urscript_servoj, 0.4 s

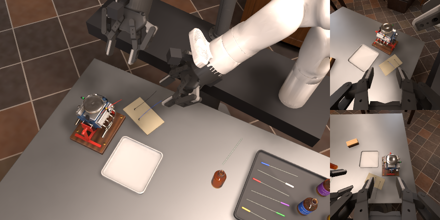R joints 108 -2 53 115 42 48 -73, 419 -79 1079, 61 6 -79, 8 -100 -1, 51. L joints -43 35 -98 125 -111 -30 136, 421 54 1021, 41 -53 -74, -80 -60 0, 52. Camera 818 268 1707, -44 -25 -87, -52 85 2
servoj([1.8778, -0.0385, 0.9235, 1.9985, 0.7287, 0.8341, -1.2821]) # right
rq_move(103) # right
servoj([-0.7433, 0.6072, -1.7087, 2.1807, -1.9424, -0.5178, 2.3799]) # left
rq_move(101) # left

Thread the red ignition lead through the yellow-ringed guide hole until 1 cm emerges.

halt
